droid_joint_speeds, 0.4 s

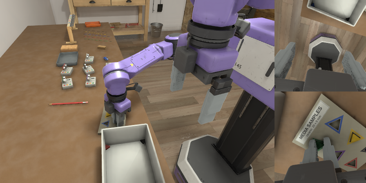R joints 84 -1 99 30 45 108 152, 664 -65 26, 1 0 -100, 40 -92 0, 15. L joints 147 11 32 67 9 -107 57, 562 168 300, 0 0 -100, 0 -100 0, 94. Torso joints 650. Camera 763 374 520, -29 -74 -61, -94 35 2

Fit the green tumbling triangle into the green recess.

[0.01, 0.00, 0.00, 0.00, 0.00, 0.01, 0.00, 0.68, 0.00, 0.00, 0.00, 0.00, 0.00, 0.00, 0.00, 0.00, 0.000]
